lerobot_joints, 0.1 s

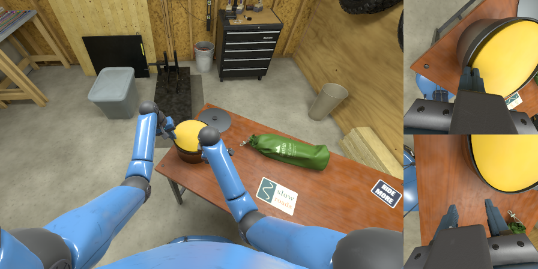R joints -27 13 104 -8 -107 -58, 496 -33 169, 21 -4 -98, 97 -13 21, 52. L joints 0 28 78 18 -100 18, 614 146 156, 7 -31 -95, 22 -92 32, 4. Torso joints 732. Base. Head 0 54. Camera 103 0 875, 59 0 -81, 0 -100 0
{"right_j1.pos": -27.3, "right_j2.pos": 12.7, "right_j3.pos": 104.1, "right_j4.pos": -7.6, "right_j5.pos": -106.9, "right_j6.pos": -57.6, "right_grip.pos": 55, "left_j1.pos": 0.0, "left_j2.pos": 27.8, "left_j3.pos": 77.6, "left_j4.pos": 18.5, "left_j5.pos": -100.4, "left_j6.pos": 17.6, "left_grip.pos": 4, "t1.pos": 731.9, "forward.pos": 0.0, "left.pos": 0.0, "turn_left.pos": 0.0, "pan.pos": 0.0, "tilt.pos": 54.0}

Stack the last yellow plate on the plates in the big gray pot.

{"right_j1.pos": -27.4, "right_j2.pos": 12.7, "right_j3.pos": 104.1, "right_j4.pos": -7.6, "right_j5.pos": -107.0, "right_j6.pos": -57.6, "right_grip.pos": 55, "left_j1.pos": -2.1, "left_j2.pos": 28.5, "left_j3.pos": 76.9, "left_j4.pos": 13.1, "left_j5.pos": -101.6, "left_j6.pos": 18.7, "left_grip.pos": 0, "t1.pos": 731.9, "forward.pos": -0.1, "left.pos": -0.1, "turn_left.pos": 0.0, "pan.pos": 0.0, "tilt.pos": 54.0}
